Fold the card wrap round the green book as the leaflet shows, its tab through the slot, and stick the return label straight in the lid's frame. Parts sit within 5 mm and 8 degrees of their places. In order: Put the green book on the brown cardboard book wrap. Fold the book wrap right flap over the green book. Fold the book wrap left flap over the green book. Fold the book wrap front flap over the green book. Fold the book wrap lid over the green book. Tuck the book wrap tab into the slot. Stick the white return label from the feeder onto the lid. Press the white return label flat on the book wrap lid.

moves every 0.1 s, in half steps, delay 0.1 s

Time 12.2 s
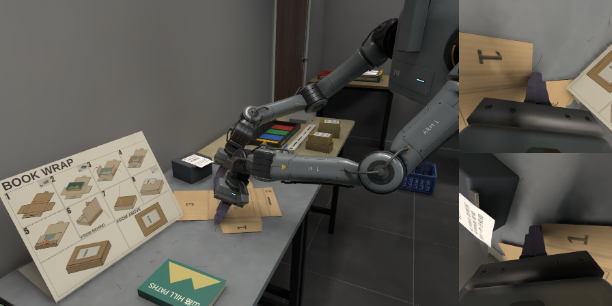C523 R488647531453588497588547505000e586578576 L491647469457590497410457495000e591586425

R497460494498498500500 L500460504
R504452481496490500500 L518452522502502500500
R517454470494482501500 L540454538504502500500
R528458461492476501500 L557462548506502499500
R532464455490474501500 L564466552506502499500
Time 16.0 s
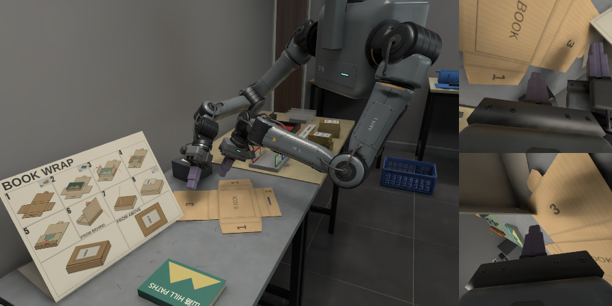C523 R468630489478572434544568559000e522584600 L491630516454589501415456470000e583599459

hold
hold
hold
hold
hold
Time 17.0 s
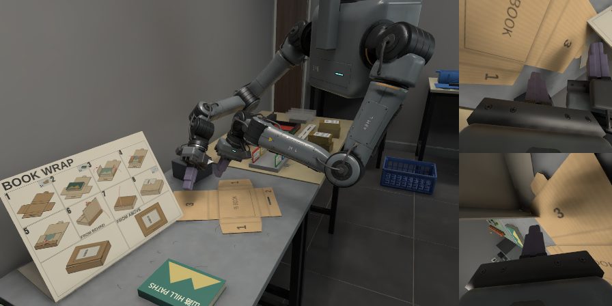C523 R467630489479571433543568559000e521584600 L490630516454589500416456469000e583599459

R497534490 L500534498
R497536490 L500538498500498500500
R495532492 L500532500
R496522496500498500500 L500520500
R498510498 L500510500
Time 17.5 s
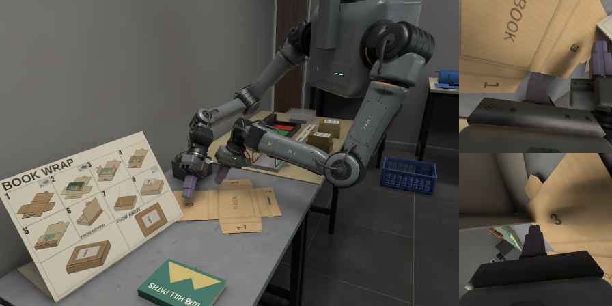C523 R466638487479572433543568559000e522585596 L490638515454589500416456468000e581598455

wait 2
R500500500
hold
R500502498 L500502500
R495510488 L500514500
R490520479 L500526498500502498500
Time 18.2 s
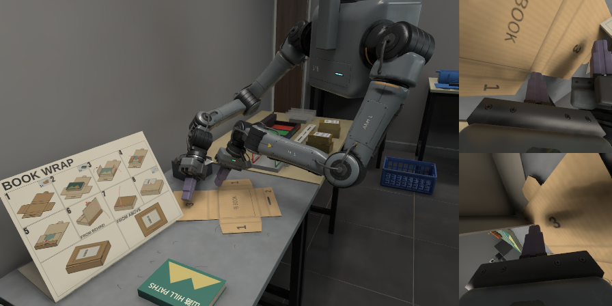C523 R466639486479571433543568560000e521585595 L490640515454589500416456468000e581598454

R490518477 L500528498
R490510483 L500524500
R493504491 L500520502
R495502492 L500518500
R495502494 L502514500
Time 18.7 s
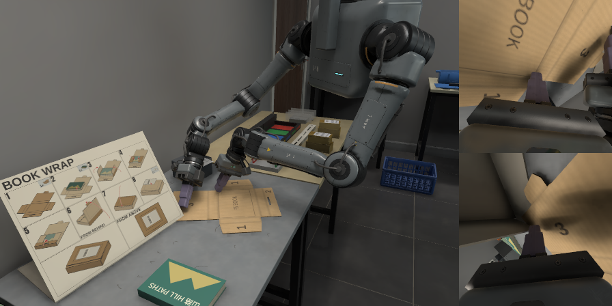C523 R463642481479571433543568560000e520584590 L490646515454589500415457469000e580598453

R495500492 L502510502
R495500492
R495500492
R493500489 L504510504
R493500487
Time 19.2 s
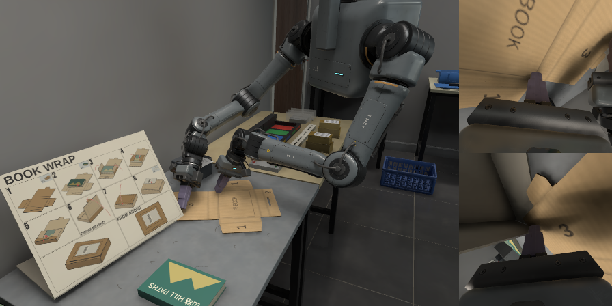C523 R462642480480572433543568560000e519584588 L490646515454589500416456469000e580597453

R493500489
hold
hold
hold
hold
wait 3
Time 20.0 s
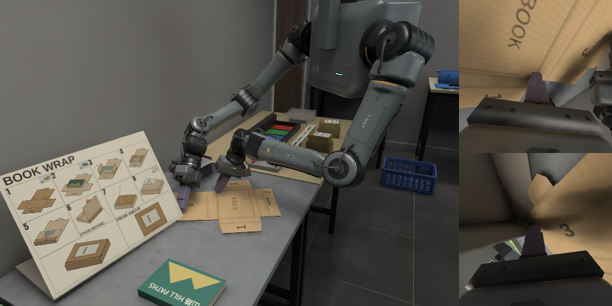C523 R462642480480572433543568560000e519584587 L490646515454589499416456469000e580597453

hold
hold
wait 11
R495502490 L506514503
R493502489 L509516505
R491502487 L509518505
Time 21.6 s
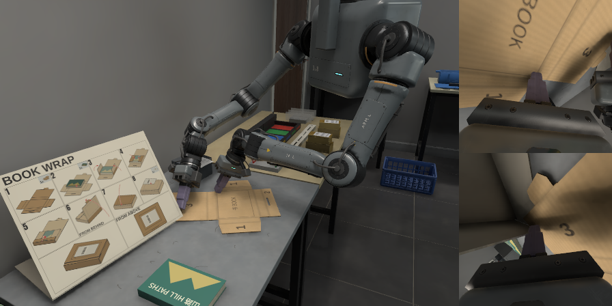C523 R461642479480572433543568560000e519583587 L490646515454589499416456469000e580597453

R490502485 L509520507
hold
hold
hold
hold
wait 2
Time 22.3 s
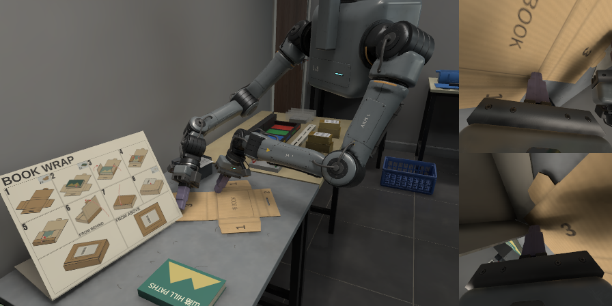C523 R461642479480572433542567560000e518583586 L490646515453588499416455469000e579597452

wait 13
R493502489
hold
hold
hold
hold
hold
R491502487 L515522509
R488502483 L517524508
R488502481 L517526510
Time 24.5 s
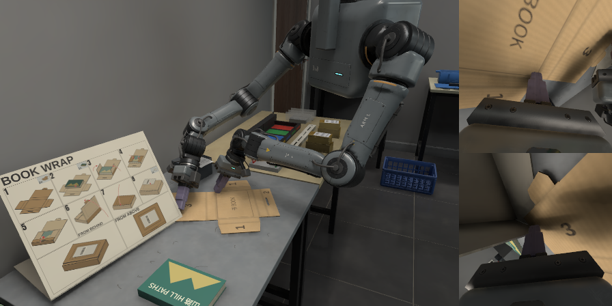C523 R461642478481572433542567561000e518583585 L489646515453588499417455469000e579597452

R486502479 L519528512
hold
hold
hold
hold
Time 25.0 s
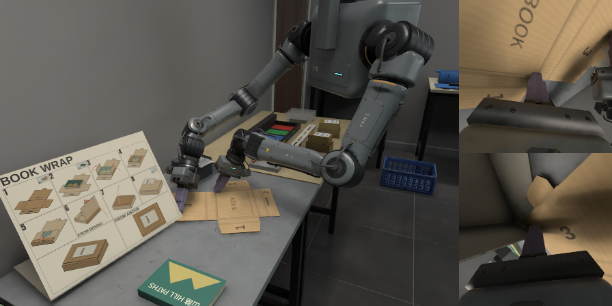C523 R460643478481573435543566562000e518582584 L489646515452588498417454469000e579596452

hold
hold
hold
hold
hold
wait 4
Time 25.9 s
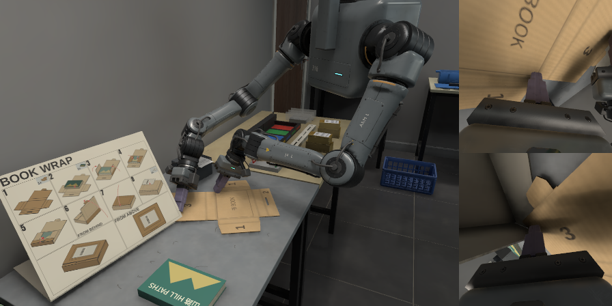C523 R460643478481573435543566562000e518582584 L489646516452588498417454469000e578596452

hold
hold
hold
hold
hold
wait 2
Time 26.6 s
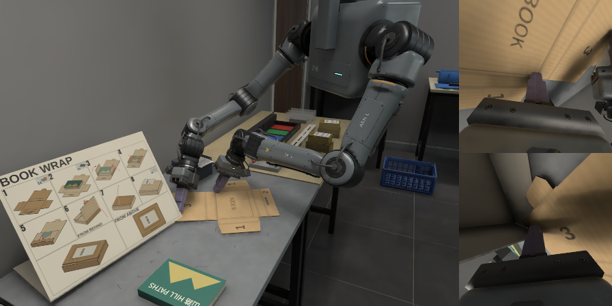C523 R460643478481573435543566562000e518582584 L489646516452588498417454469000e578596452

hold
L523528512
hold
hold
hold
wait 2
